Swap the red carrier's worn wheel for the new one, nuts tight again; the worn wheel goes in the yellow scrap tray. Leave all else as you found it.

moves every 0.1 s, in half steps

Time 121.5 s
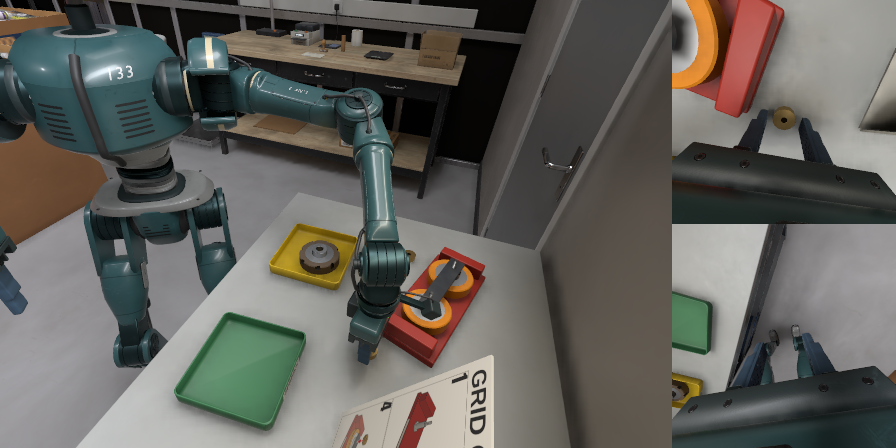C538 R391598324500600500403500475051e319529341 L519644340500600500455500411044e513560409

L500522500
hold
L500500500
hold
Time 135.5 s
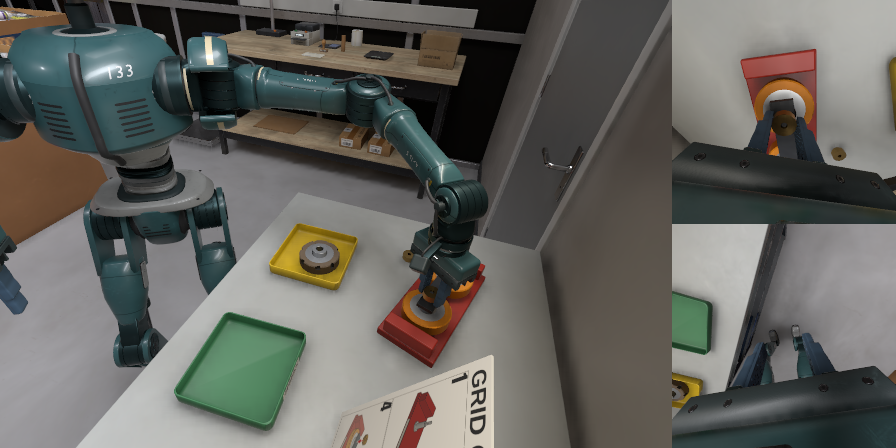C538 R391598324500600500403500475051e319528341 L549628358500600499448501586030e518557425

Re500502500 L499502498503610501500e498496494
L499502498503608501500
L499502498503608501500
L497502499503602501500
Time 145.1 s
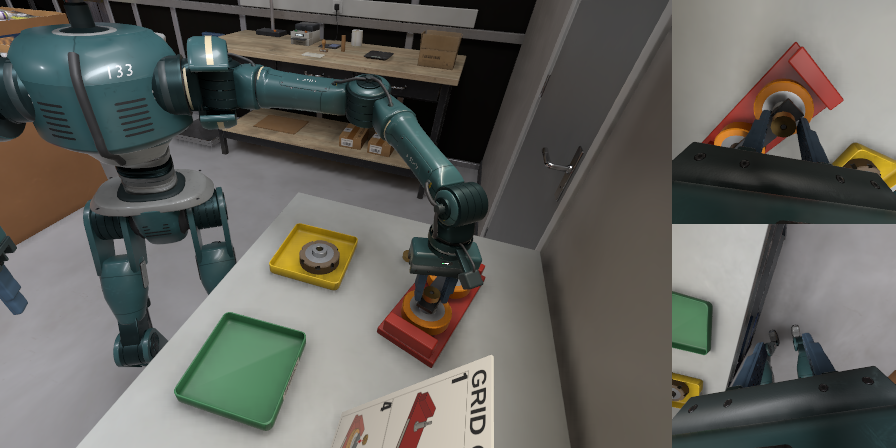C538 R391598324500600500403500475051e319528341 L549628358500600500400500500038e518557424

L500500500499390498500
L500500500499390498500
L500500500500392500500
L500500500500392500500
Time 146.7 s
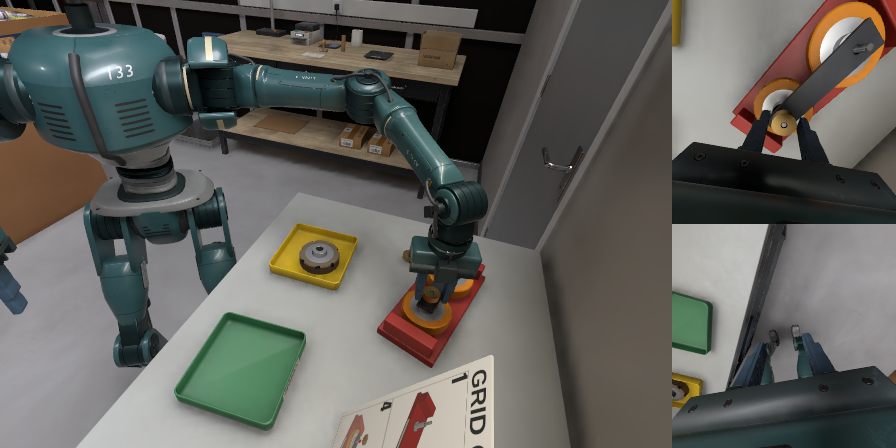C538 R391598324500600500403500475051e319528341 L549628358500600500599500487038e517554424

hold
L500500500500500500500
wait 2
L500500500500500500462
hold
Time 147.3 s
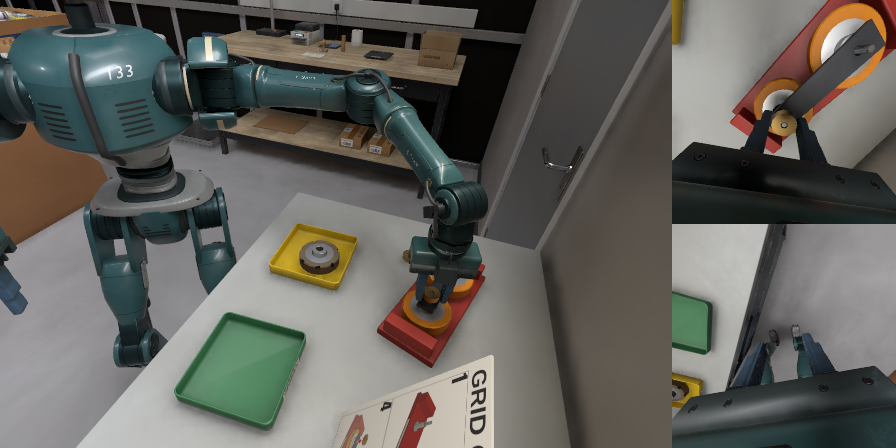C538 R391598324500600500403500475051e319528341 L549628358500600500599500487031e517555424

hold
hold
L500502500500508500500
L500502500500546500500
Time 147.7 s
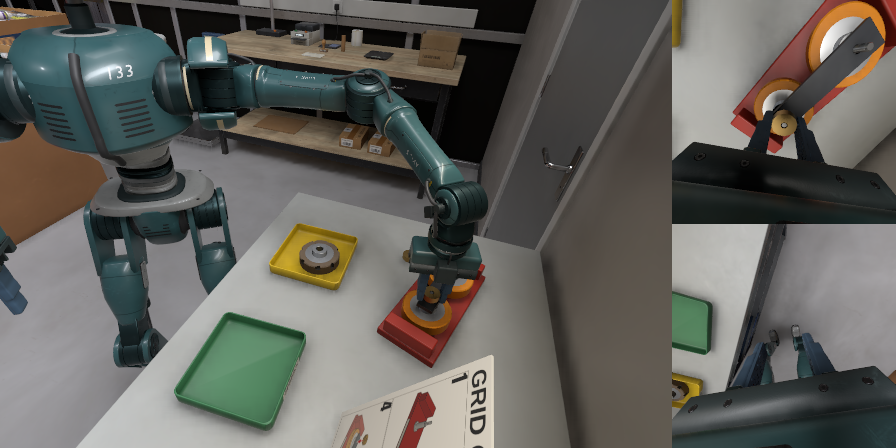C538 R391598324500600500403500475051e319528341 L549628358500600500598500481030e517555424

L500502500501586502500
L501502502501604502500
L501502502501608502500
L501502502501608502500
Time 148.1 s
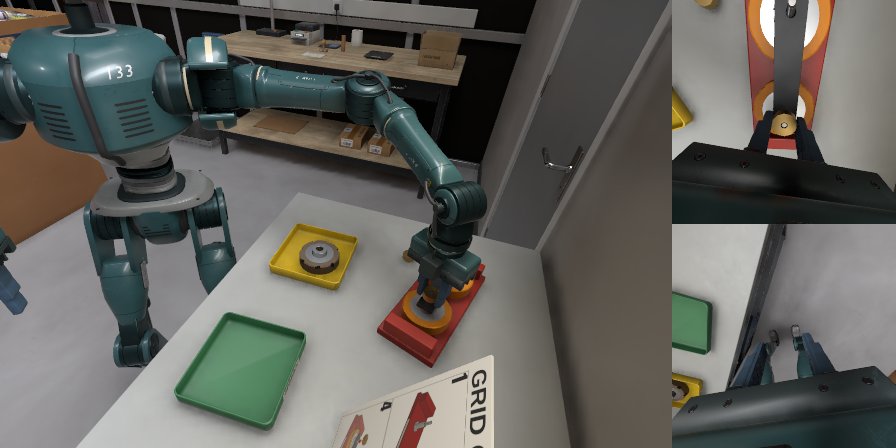C538 R391598324500600500403500475051e319528341 L549628358500600499558499419030e518555424

L503502501501608502500
L502502499501610502500
L502502499503610501500e497498495
Re499508498 L502502499503608501500
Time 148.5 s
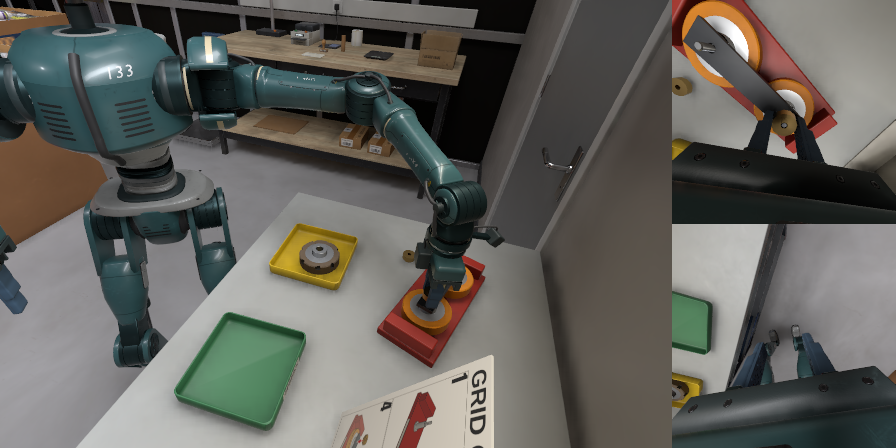C538 R391598324500600500403500475051e319528341 L549628358500600499491499400030e518556425

L502502499503608501500
L503502498503608501500
L503502498500610500500
L503502498500610500500e497496495
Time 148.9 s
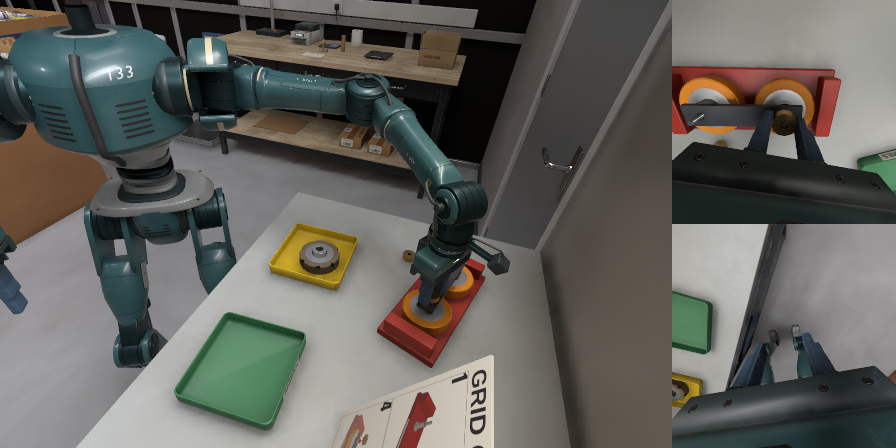C538 R391598324500600500403500475051e319529341 L549628359500600500422500437030e518557425

L502502496500610500500
L502502496500608500500
L501502497501608502500
L501502497501608502500
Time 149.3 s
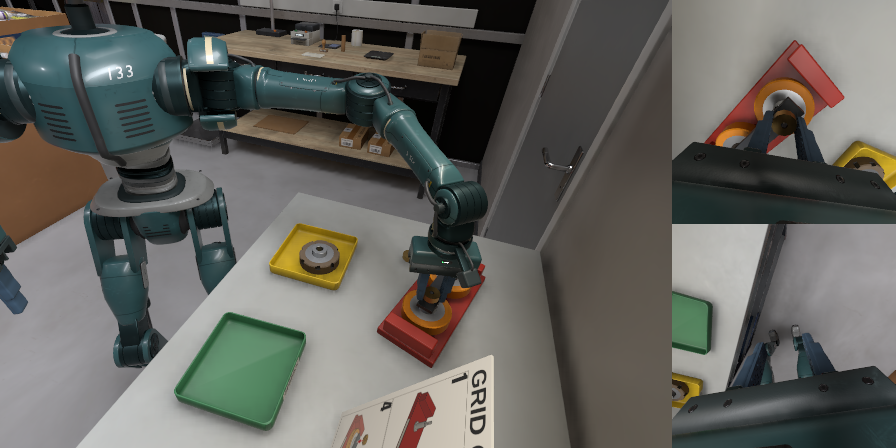C538 R391598324500600500403500475051e319528341 L549628359500600500401500512030e518557425

L501502497501610502500
L501502497501610502500
L501502497501608502500
L499502498501610502500e501498497
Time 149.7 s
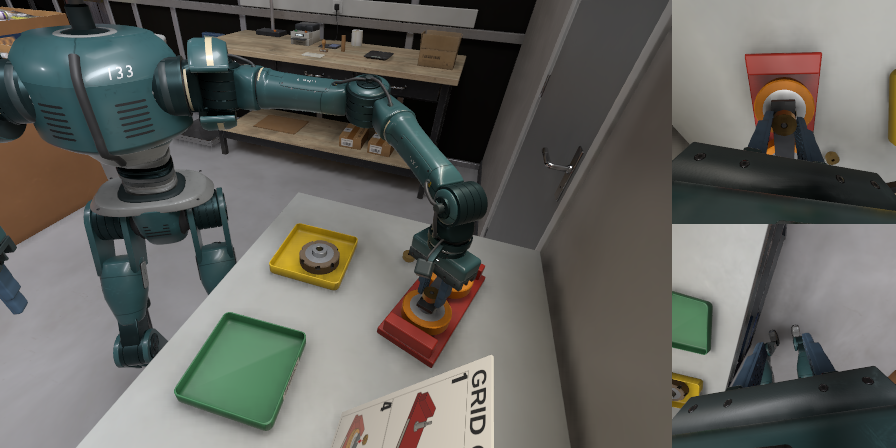C538 R391598324500600500403500475051e319528341 L549628358501600500448501586030e518557425

L499502498501610502500
L499502498501608502500
L499502498502608503500
L499502498504610502500
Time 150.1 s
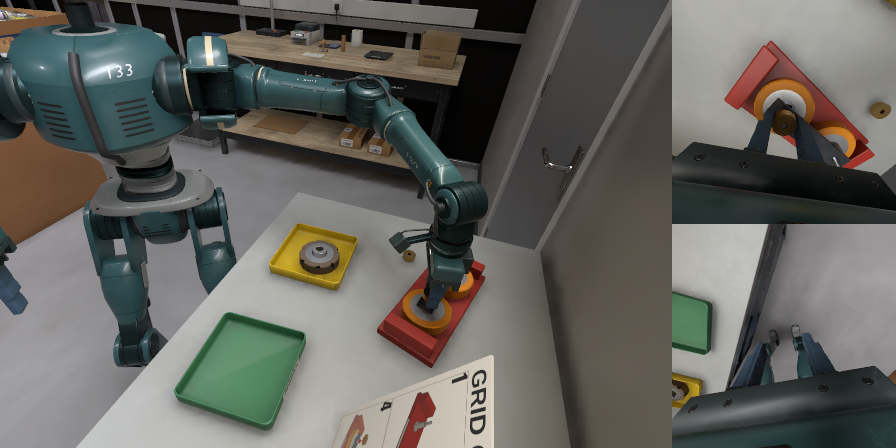C538 R391598324500600500403500475051e319528341 L549628358500600499526501597030e518558425

L499502498503602501500
L500502500503564501500
L500502500502524499500
hold
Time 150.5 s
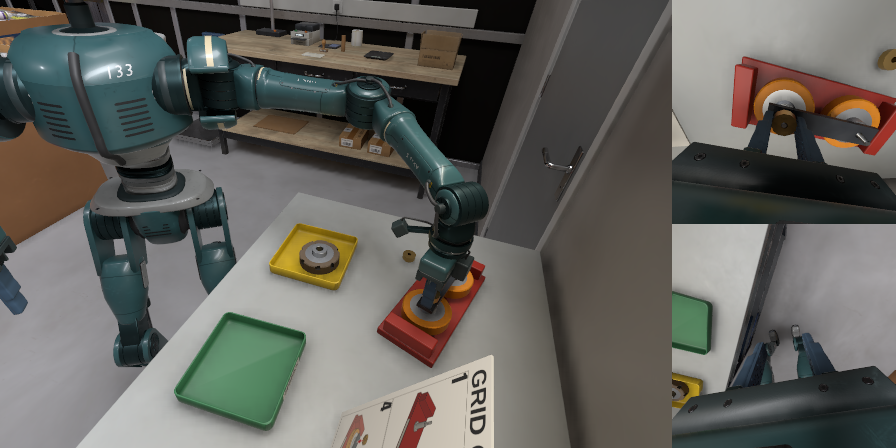C538 R391598324500600500403500475051e319528341 L549628358500600499561501579030e518558425

hold
L500502500502500499510
L500502500502500499508
hold
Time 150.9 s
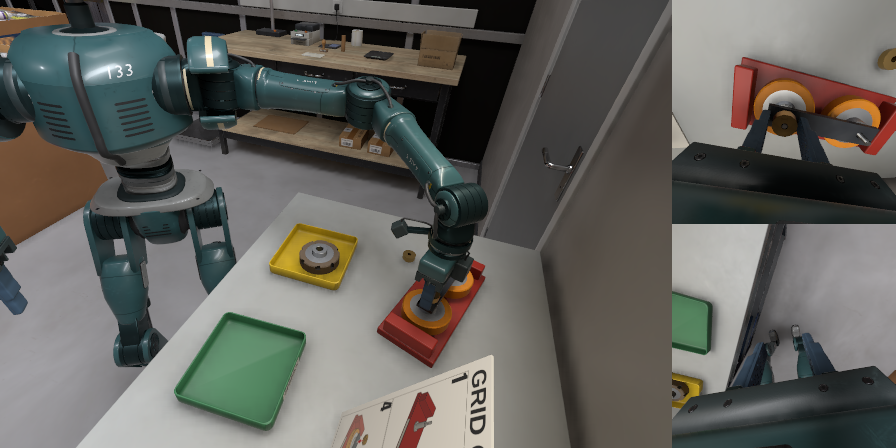C538 R391598324500600500403500475051e319528341 L549629358500600500561500579038e518558424

hold
L500498500500492500500
L500500500500454500500e502494499
L500500500500414500500
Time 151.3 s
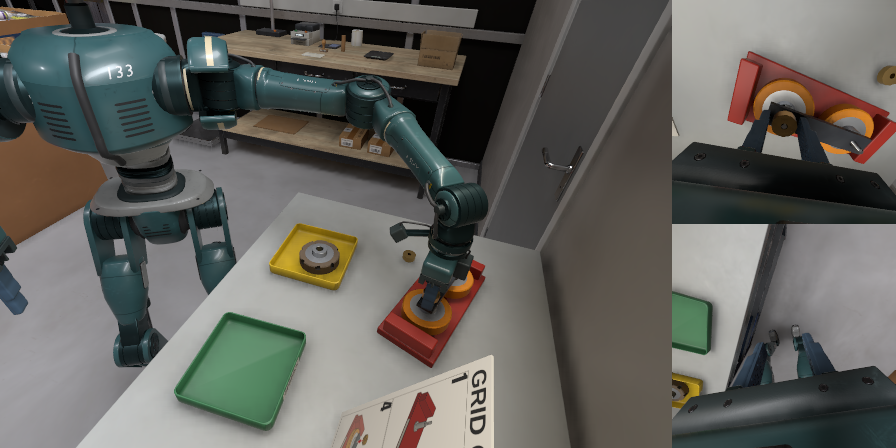C538 R391598324500600500403500475051e319528341 L549629358500600500542500591038e518558424

L500500500499396498500
L500500500499392498500
L500500500499392498500
L500500500500390500500e502494499
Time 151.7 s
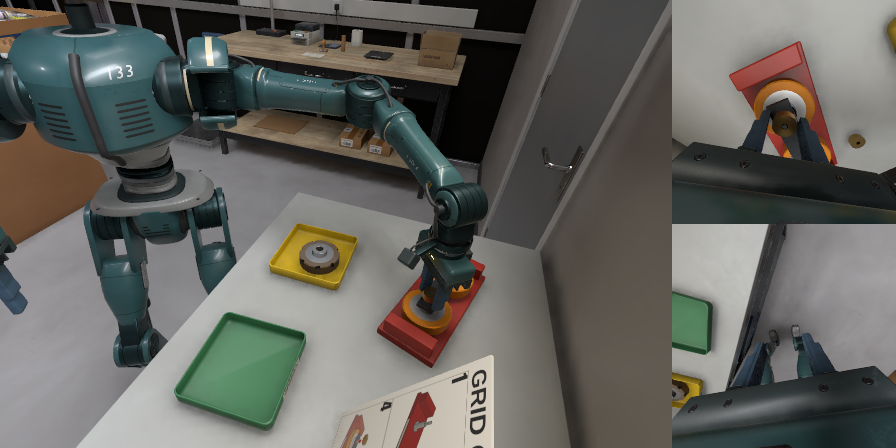C538 R391598324500600500403500475051e319528341 L549629358500600500464500593038e518558424

L500500500498392501500
L500500500499392498500
L500500500499390498500
L500500500499390498500
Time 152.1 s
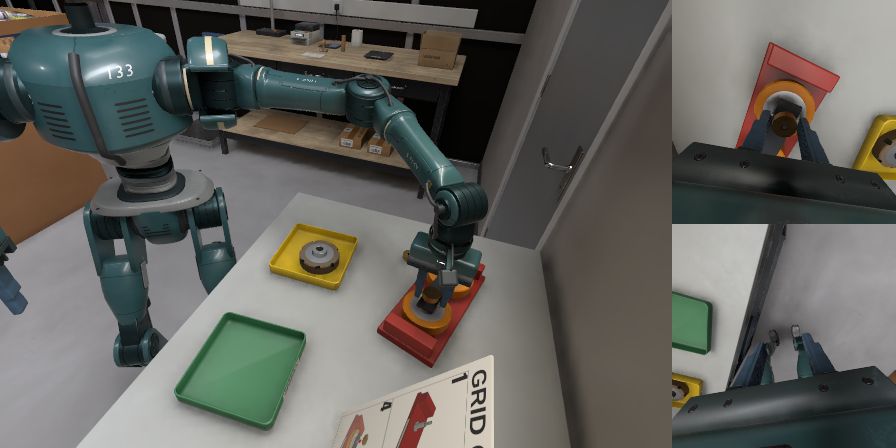C538 R391598324500600500403500475051e319528341 L549629358500600500412500548038e518557424

L500500500500392500500
Re501500502 L500500500500392500500e501494497
L500500500499392498500
L500498500499392498500
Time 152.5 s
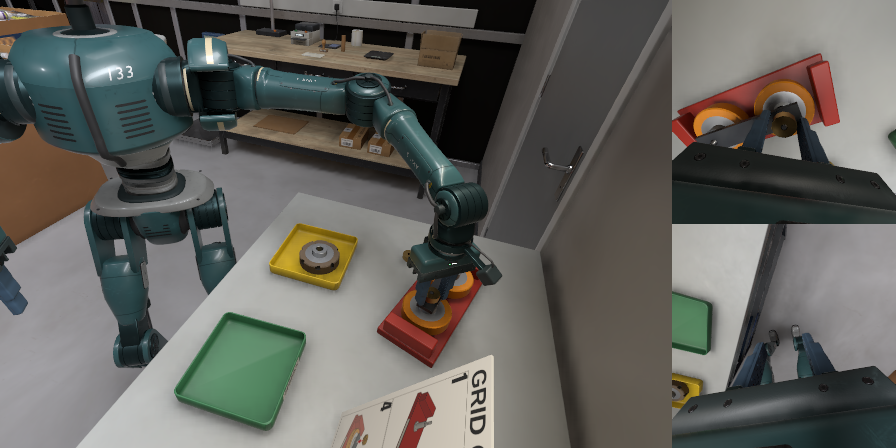C538 R391598324500600500403500475051e319528341 L549629358500600500408500460038e518556424

L500500500500390500500
L500500500500390500500
L500500500499392498500
L500500500499392498500e499494498
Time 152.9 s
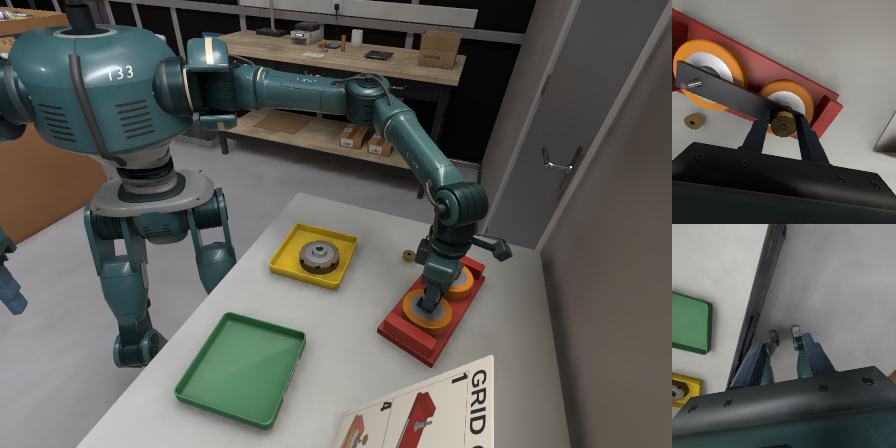C538 R391598324500600500403500475051e319528341 L549628358500600500465500406038e518557424

L500500500500390500500
L500500500500390500500
L500502500500392500500
L500500500499392498500
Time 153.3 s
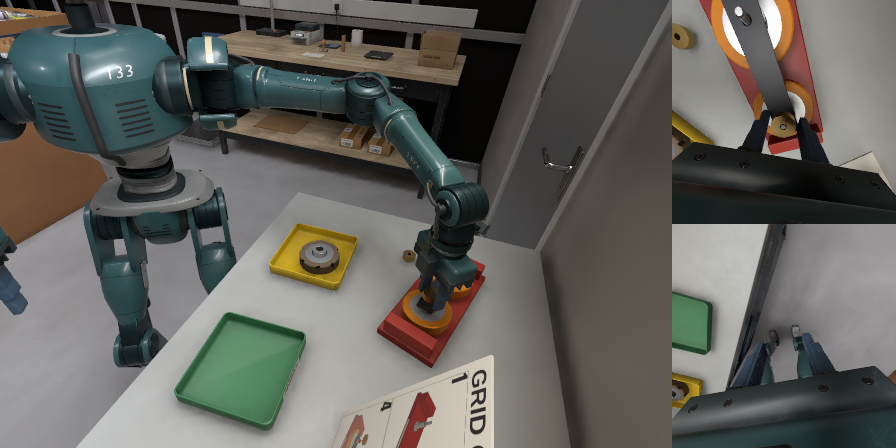C538 R391598324500600500403500475051e319528341 L549629358500600500544500410038e518556424

L500500500499392498500e499494498
L500500500499392498500
L500498500500390500500
L500500500500398500500
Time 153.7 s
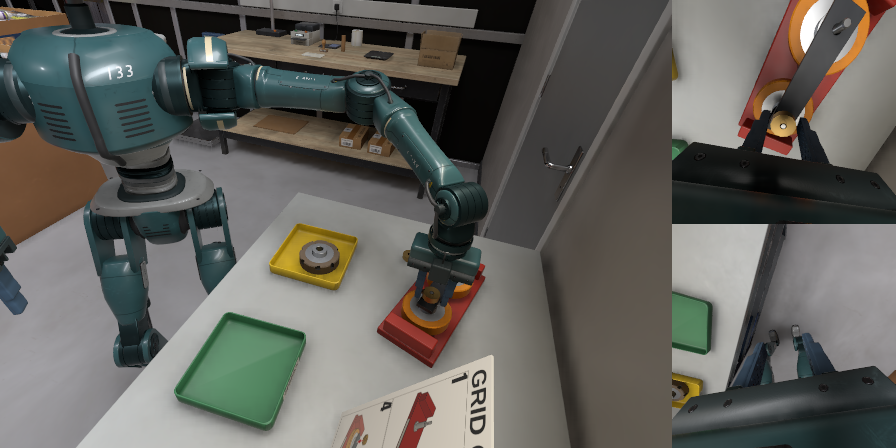C538 R391598324500600500403500475051e319528341 L549629358500600500592500460038e518555424

L500500500500436500500
hold
L500500500500496500500
hold
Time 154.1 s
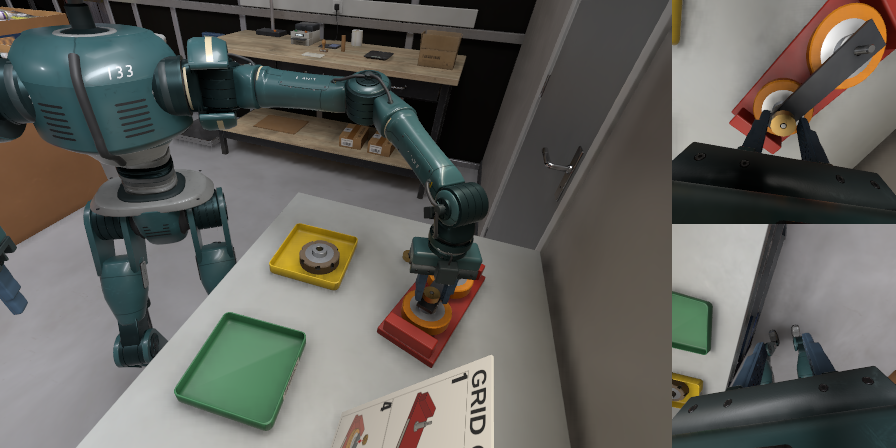C538 R391598324500600500403500475051e319528341 L549628358500600500599500487038e518555424

hold
L500500500500502500462
hold
L500500500500500500500
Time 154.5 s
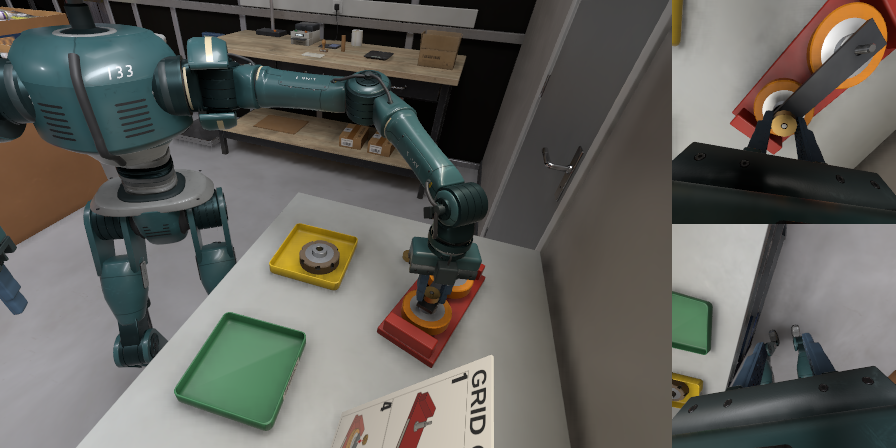C538 R391598324500600500403500475051e319528341 L549629358500600500599500487031e517555424

hold
L503500501500506500500
L503500501500544500500
L503500501500586500500
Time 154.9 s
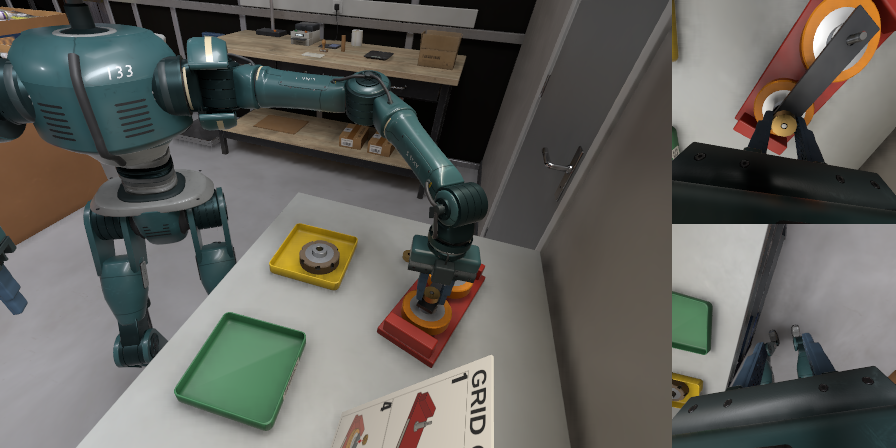C538 R391598324500600500403500475051e319528341 L549629358500600500597500474030e518555424

L503500501500608500500
L503500501501612502500e498498497
L503500501501610502500
L503500501501610502500
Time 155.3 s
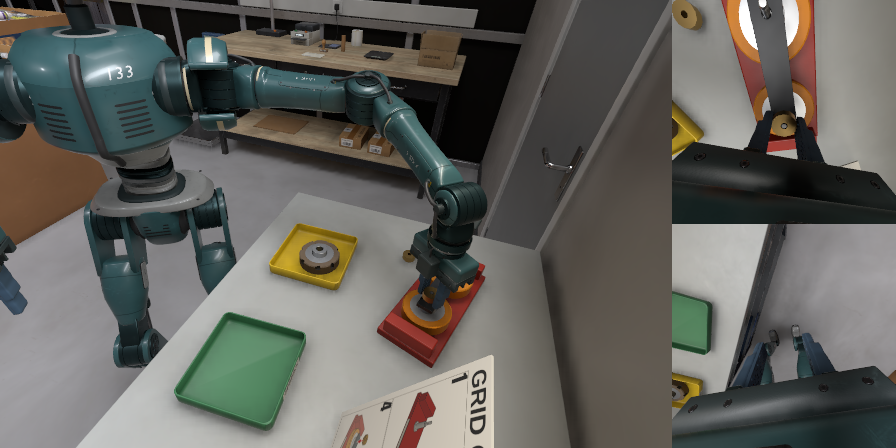C538 R391598324500600500403500475051e319528341 L549629358500600499541500409030e518556424

L503500501501612502500
L503500501503612501500
L503500501502612499500
L503500498502612499500e498498497
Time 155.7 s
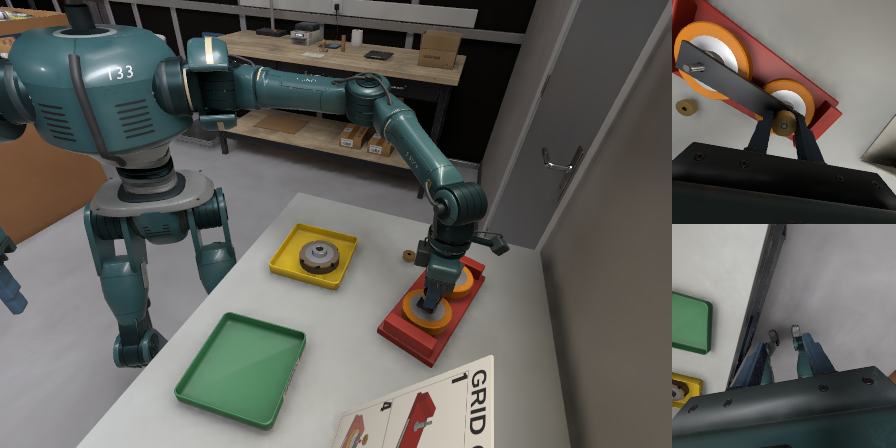C538 R391598324500600500403500475051e319528341 L549629358500600500470499404030e518557425

L503500498500612500500
L503500498500612500500
L503500498503612501500
L502500499503610501500
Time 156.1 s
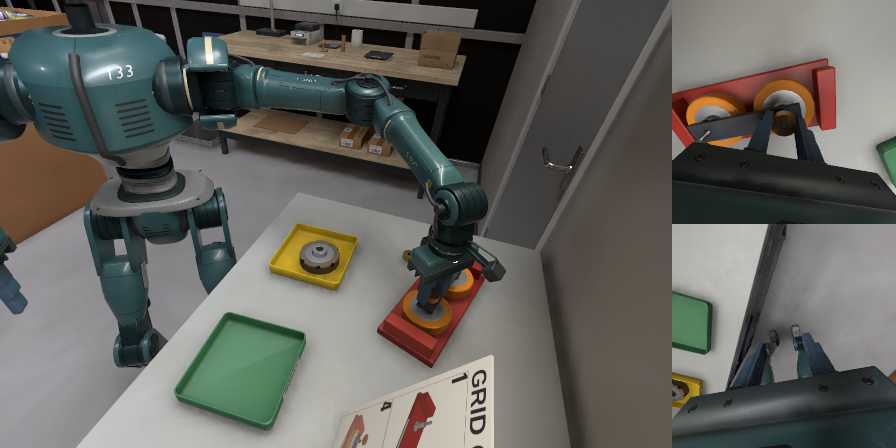C538 R391598324500600500403500475051e319528341 L549629358500600500406500465030e518557424

L502500499500610500500
L501500497500612500500e502498499
L501500497500612500500
L501500497501612502500
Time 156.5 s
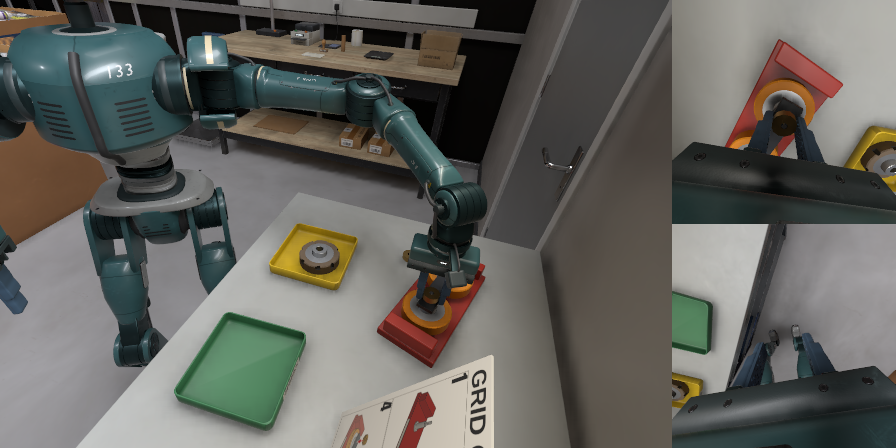C538 R391598324500600500403500475051e319528341 L549629358500600500406500535030e518557424

L501502497501612502500
L501502497501612502500
L501502497501612502500
L499502498502610503500e501498497
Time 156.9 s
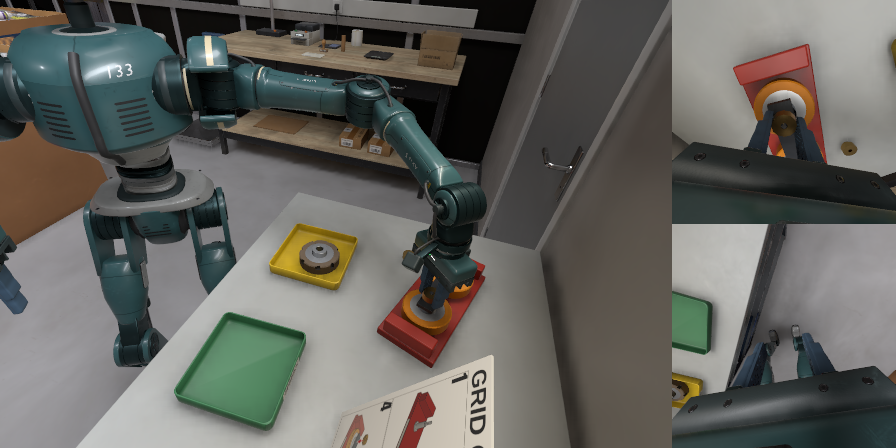C538 R391598324500600500403500475051e319528341 L549629358501600499471501596030e518558425

L499502498502612503500
L499502498501604502500
L500502500501568502500
hold
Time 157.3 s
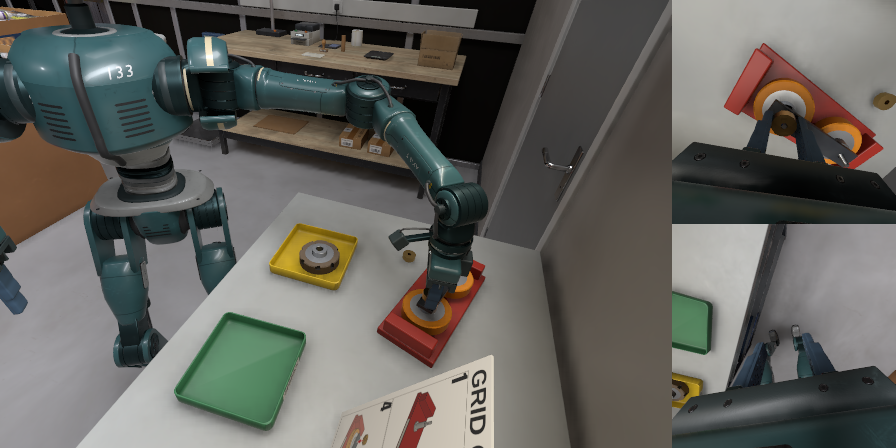C538 R391598324500600500403500475051e319528341 L549629358500600500528501596032e518558425

hold
hold
L500500500502504499513
hold
L499500498500502500500
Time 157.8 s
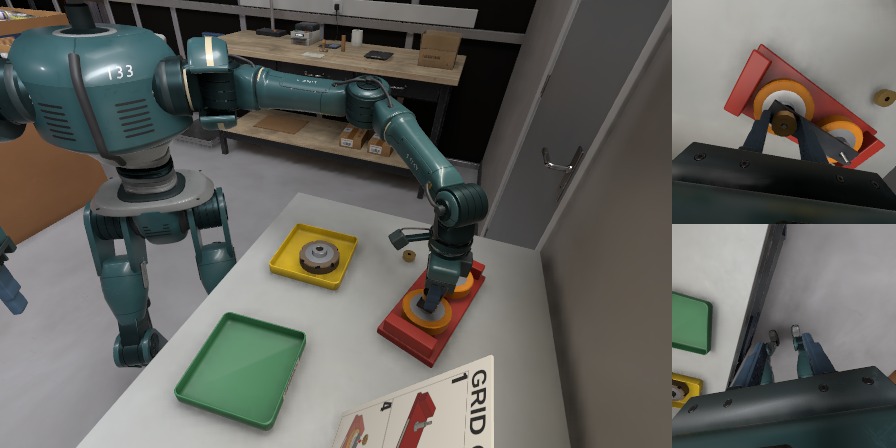C538 R391598324500600500403500475051e319528341 L549629358500600500530500595042e518558424

hold
L500490500
L501470502
L500454507500490500500
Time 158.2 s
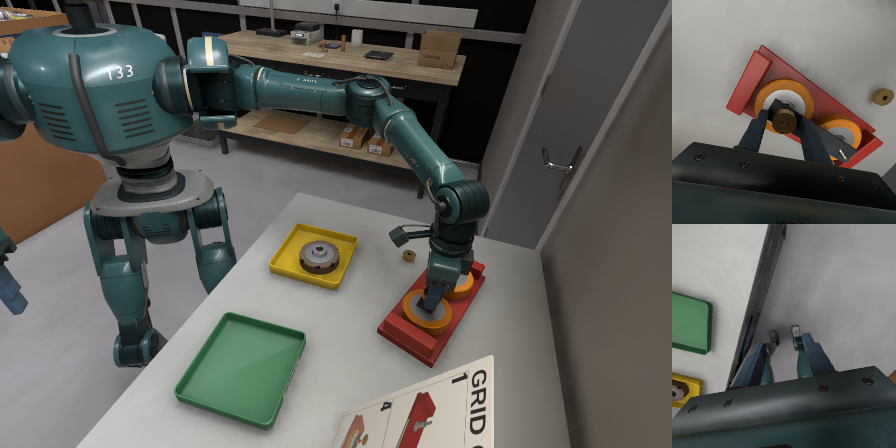C538 R391598324500600500403500475051e319528341 L549627358500600500530500595044e518557425

L500448519500470500500
L501460535500444500500
L501482551500420500500
L501498561500406500500
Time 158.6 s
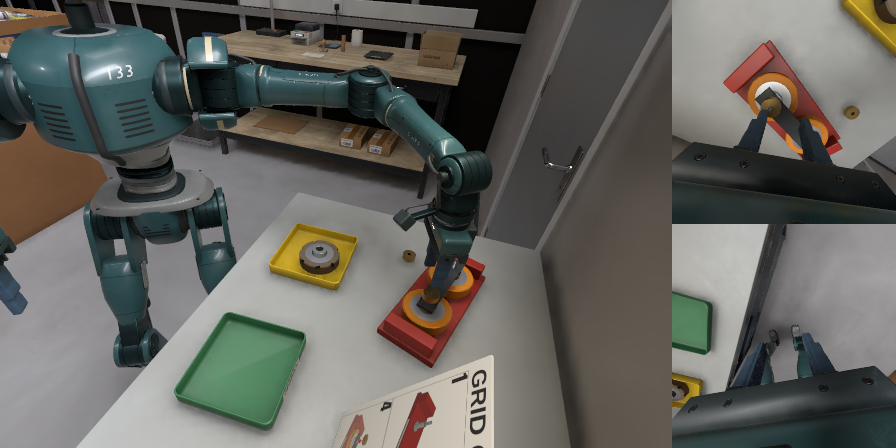C538 R391598324500600500403500475051e319528341 L549618365500600500492500600044e519555433

L500500564500400500500
L500500564500398500500
L502500563500398500500
L502502563500400500500
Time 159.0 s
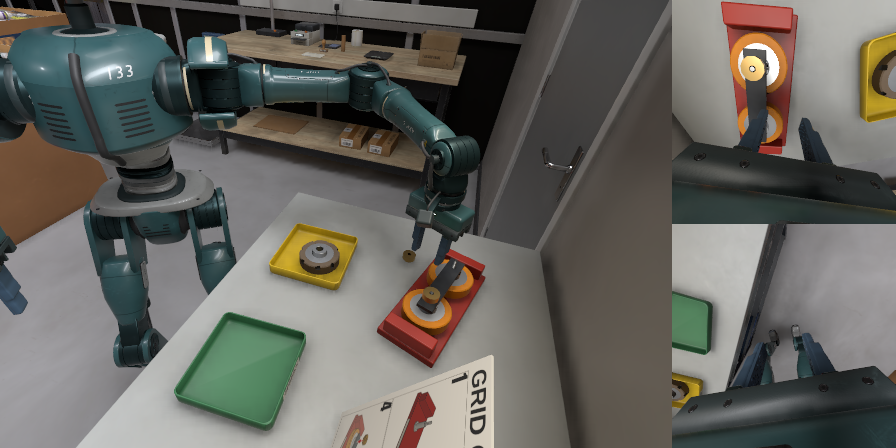C538 R391598324500600500403500475051e319528341 L550618379500600500426500568044e519557447

L500502564500400500500
L500502564502400499500
L500502564502398499500e487512555
Re497504499 L500512564500400500500e485516555
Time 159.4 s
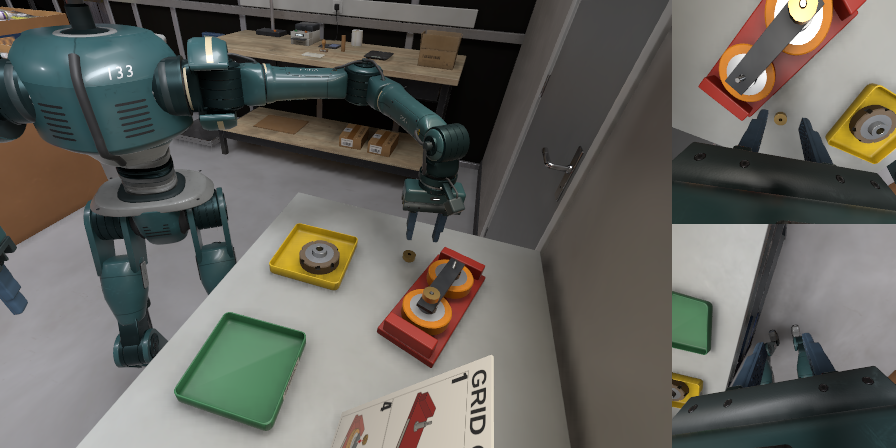C538 R391598324500600500403500475051e319528341 L550618392500600500400500500044e517558460

L501528561500402500500e484516550
L500548549500418500500
L500568538500442500500
L501570521500466500500
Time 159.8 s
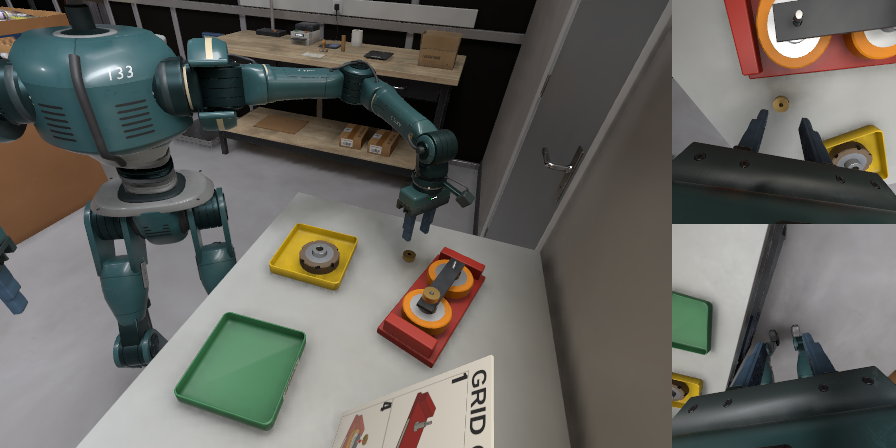C538 R391598324500600500403500475051e319529341 L550628403500600500417500444044e514561468

L500564512500482500500
L499546503
L500522500
L500506500
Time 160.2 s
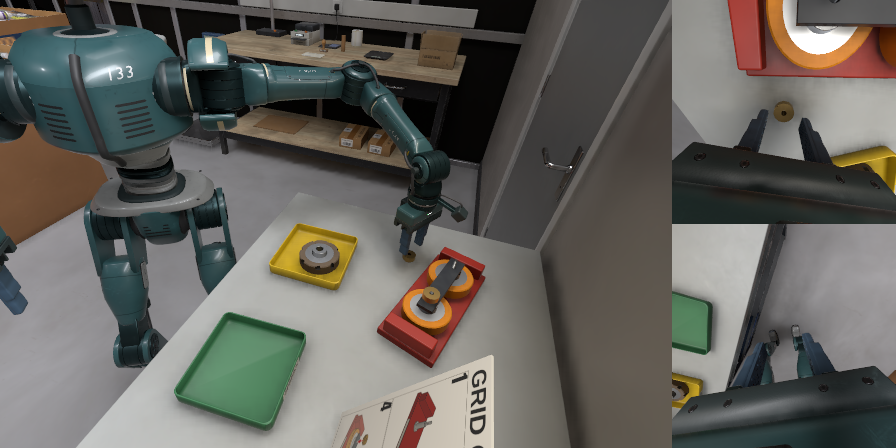C538 R391598324500600500403500475051e319529341 L550638405500600500422500437044e515560467

L500500500500500500500
L500500500
hold
hold
L500518500
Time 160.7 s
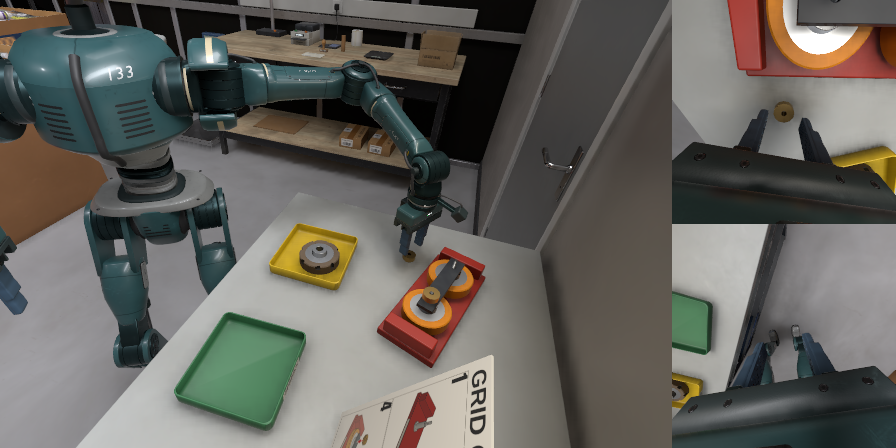C538 R391598324500600500403500475051e319529341 L550638405500600500422500437044e515560467

L500538500
L498542501
L500534500
L501520502
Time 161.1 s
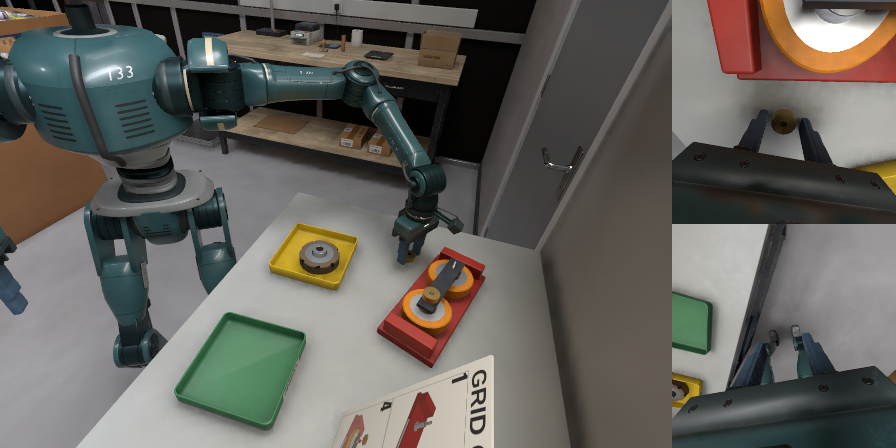C538 R391598324500600500403500475051e319529341 L550646405500600500422500437044e516560464

hold
hold
hold
L499500498500500500460
L499500498500500500460
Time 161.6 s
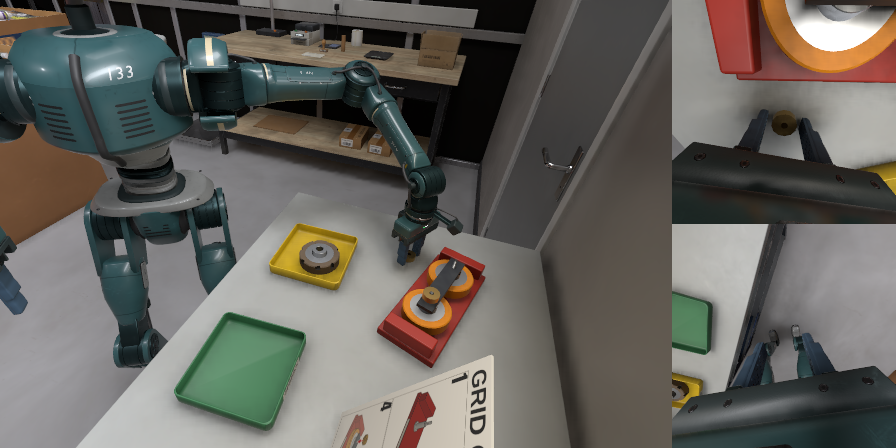C538 R391598324500600500403500475051e319529341 L550646405500600500422500437044e516560464

L500500500500502500460
hold
L500498500
L500482500
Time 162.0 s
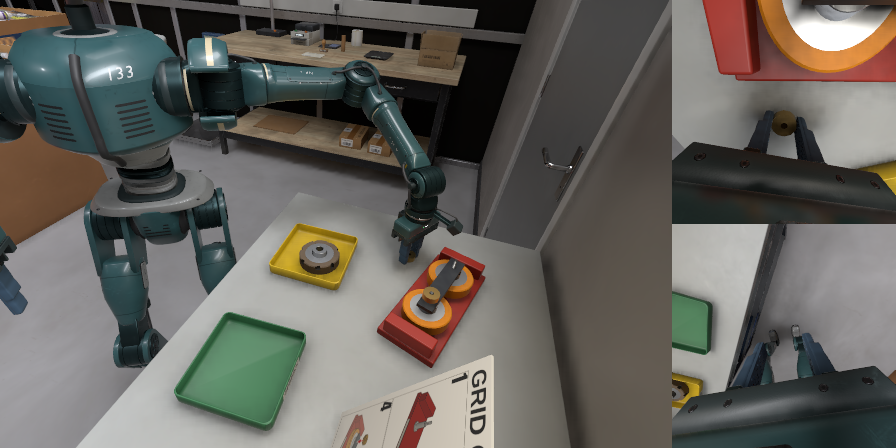C538 R391598324500600500403500475051e319529341 L550646405500600500422500438030e516560464

L500462500
L500448500
L500442500500498500500e492508517
L499434498500496500500
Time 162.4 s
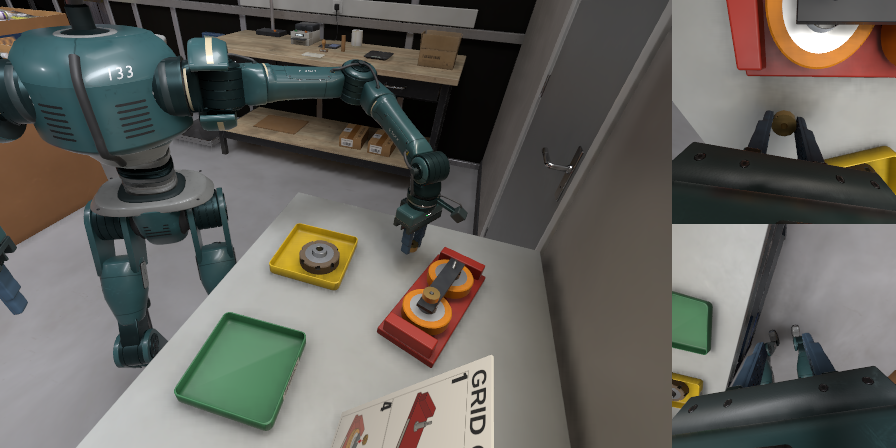C538 R391598324500600500403500475051e319529341 L550636405500600500422500437030e514560468

L502426496500490500500
L508422490500466500500
L515424479500438500500
L518448472502420499500
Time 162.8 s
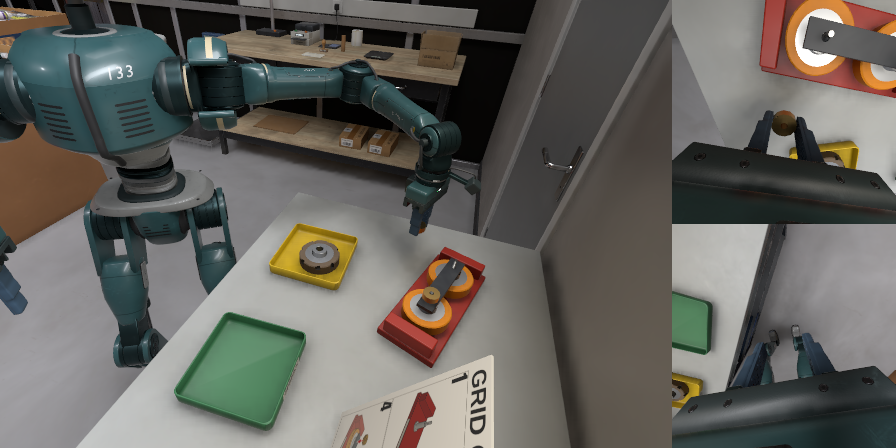C538 R391598324500600500403500475051e319529341 L552620403500600499440499420030e514560468

L521474470502410499500
L523492469500406500500
L523498469500404500500
L523500469499404498500
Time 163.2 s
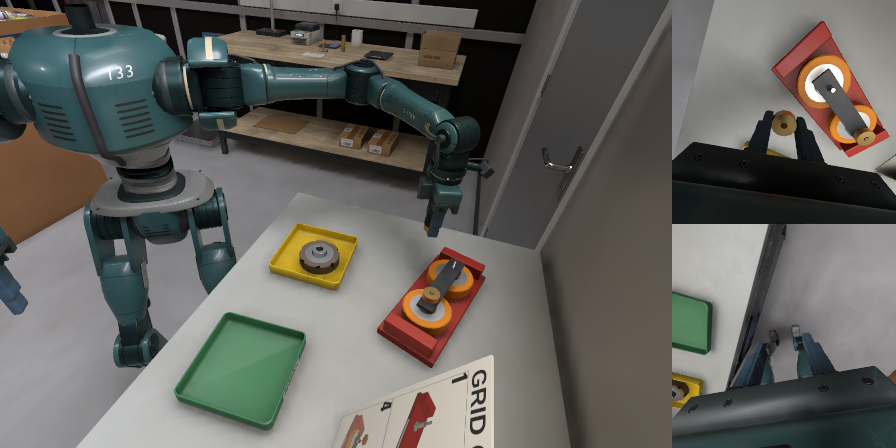C538 R391598324500600500403500475051e319529341 L556617396500600500504500400030e517558459

L522500467501404497500
L522498467499404498500
L523500469499404498500
L524500471499404498500
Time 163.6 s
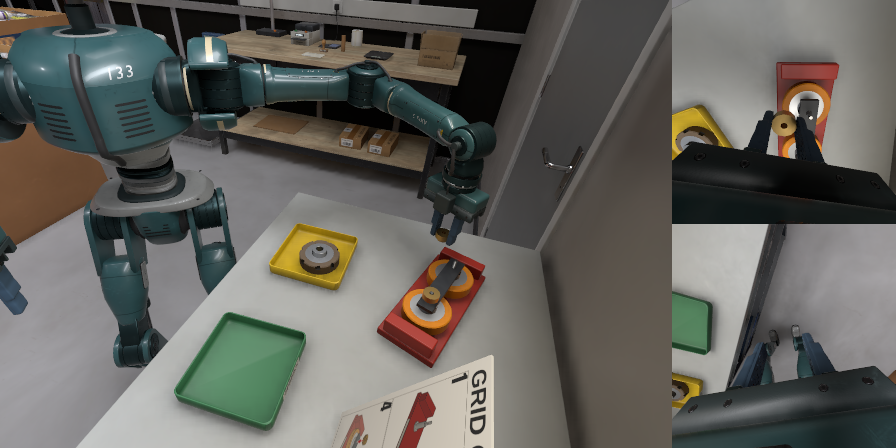C538 R391598324500600500403500475051e319529341 L561617389500600500569500427030e519557451

Re500500500 L521498470500404500500e504490455
L521498470500406500500
L521500470501410497500
L515516479502432499500
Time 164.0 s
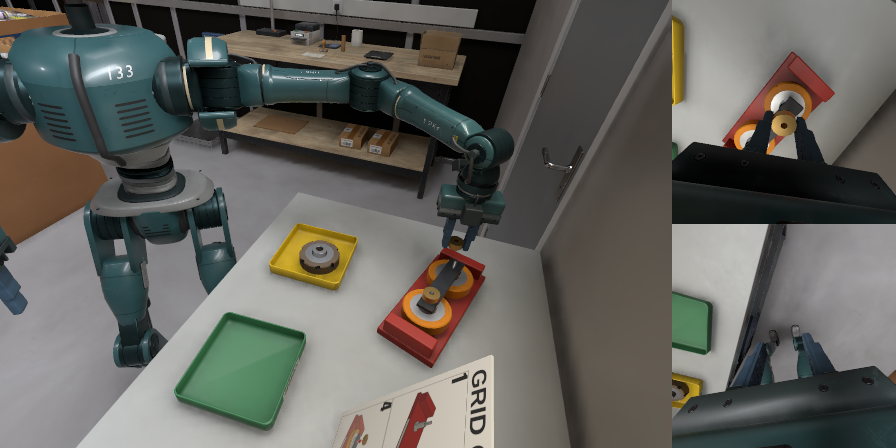C538 R391598324500600500403500475051e319529341 L566617383500600500599500488030e519556441

L510528486500458500500
L506522494499480498500
L501510497499494498500
hold
